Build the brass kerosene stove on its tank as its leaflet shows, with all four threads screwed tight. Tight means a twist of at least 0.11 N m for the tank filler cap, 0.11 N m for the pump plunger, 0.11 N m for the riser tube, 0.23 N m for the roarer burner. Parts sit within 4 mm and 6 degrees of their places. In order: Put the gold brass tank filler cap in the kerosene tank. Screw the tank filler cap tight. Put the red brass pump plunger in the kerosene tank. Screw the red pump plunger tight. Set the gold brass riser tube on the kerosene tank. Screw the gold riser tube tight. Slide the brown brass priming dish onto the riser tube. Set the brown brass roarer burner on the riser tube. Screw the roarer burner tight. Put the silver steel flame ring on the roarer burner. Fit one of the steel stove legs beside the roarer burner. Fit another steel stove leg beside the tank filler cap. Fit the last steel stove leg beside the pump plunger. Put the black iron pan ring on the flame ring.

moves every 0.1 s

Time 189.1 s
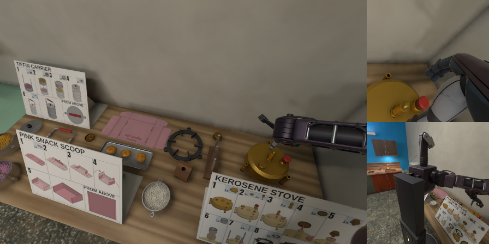C552 R589635334501600507587496549070t512498604i520580605m505580605r492534556l482532550e607558277

R490478500503480497500
R488478501503480497500
R486480501503481497500
R484483501503481497500
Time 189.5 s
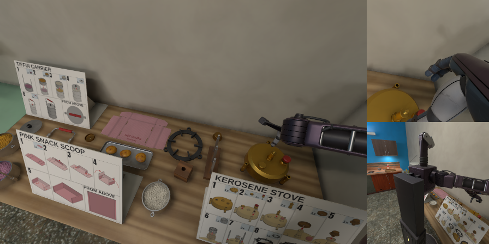C552 R584626335503599512570490571070t512498604i520581605m505580605r492534556l482532550e611556271

R482486502503481496500
R479487502503480496500
R477489503502480496500
R476493503502481496500
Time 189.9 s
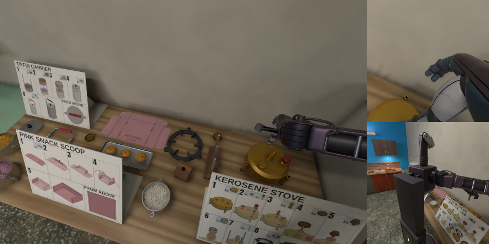C552 R576622336504599516547483587070t512498604i520581605m505580605r492534556l482532550e612555268

R475496503503481495500e499497505
R474498503503481495500
R474499503502481495500
R474500502502481494500
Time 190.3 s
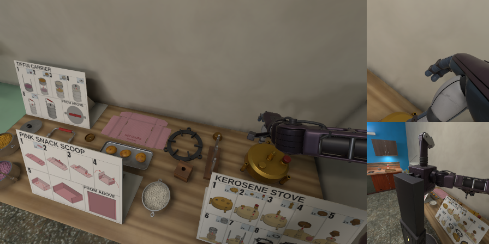C552 R566621337507597521520478595070t512498604i520581605m505580605r492534556l482532550e611555271

R473500502503481494500e496505507
R472501502503481494500
R472501503503481494500
R472501503502481494500
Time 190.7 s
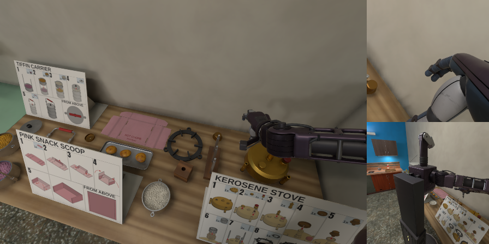C552 R555621338509596528491473596070t512498604i520581605m505580605r492534556l482532550e608556275

R472502503502481493500
R472502503503481493500
R471502503503482493500
R470502503503482493500
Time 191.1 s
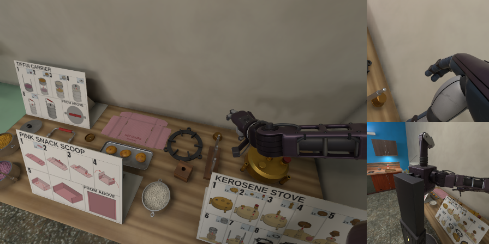C552 R544622340511594534464472589070t512498604i520580605m505580605r492534556l482532550e605557281

R469503503503481493500e487498519
R469504502502481493500
R471503502502483493500
R474503502502486494500
